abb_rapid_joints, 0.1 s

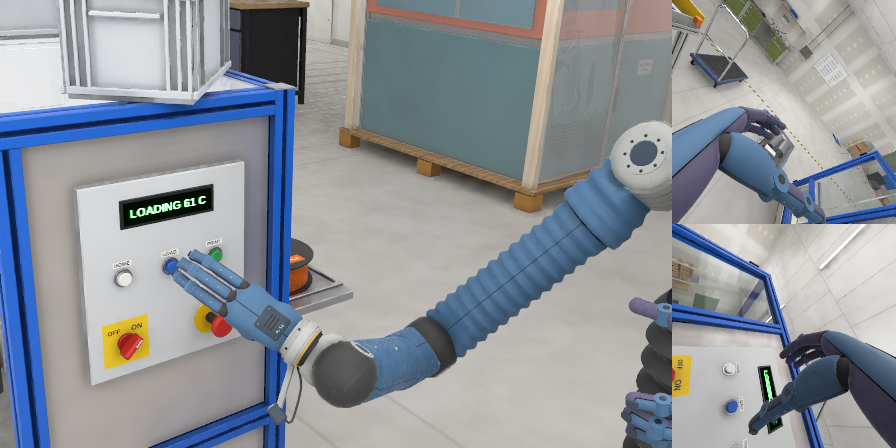R joints 39 30 -24 103 -72 -81 14, 778 -502 909, 0 -100 0, 71 0 71, 95, tips 15 -13 143, 23 98 142, 6 97 142, -11 98 138. L joints 43 20 -17 139 20 -81 120, 665 78 1048, 53 -85 -5, -81 -52 25, 116, tips 15 27 139, 23 -111 142, 6 -111 142, -11 -111 137. Torso joints 219. Camera 1294 372 1401, -61 -71 -36, -77 64 5
T_ROB_R: MoveAbsJ [39.2,30.1,-24.1,103.4,-72.1,-81.4,14.0], vmax, fine, tool0;
T_ROB_R: g_MoveTo 95.3;
T_ROB_R: Set_thumb [14.7,-12.8,142.9];
T_ROB_R: Set_index [23.2,97.5,142.1];
T_ROB_R: Set_middle [6.0,97.3,142.2];
T_ROB_R: Set_ring [-10.6,98.3,137.9];
T_ROB_L: MoveAbsJ [42.8,20.0,-17.4,138.8,20.0,-81.0,120.3], vmax, fine, tool0;
T_ROB_L: g_MoveTo 116.2;
T_ROB_L: Set_thumb [15.1,26.8,138.8];
T_ROB_L: Set_index [23.1,-110.9,142.2];
T_ROB_L: Set_middle [6.0,-110.8,142.1];
T_ROB_L: Set_ring [-10.6,-111.5,137.5];
Set_torso [219.2];

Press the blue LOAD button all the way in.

T_ROB_R: MoveAbsJ [39.2,30.0,-24.1,103.3,-72.2,-81.4,14.0], vmax, fine, tool0;
T_ROB_R: g_MoveTo 114.2;
T_ROB_R: Set_thumb [14.7,-23.8,139.9];
T_ROB_R: Set_index [23.2,107.5,142.1];
T_ROB_R: Set_middle [6.0,107.3,142.2];
T_ROB_R: Set_ring [-10.6,108.3,137.9];
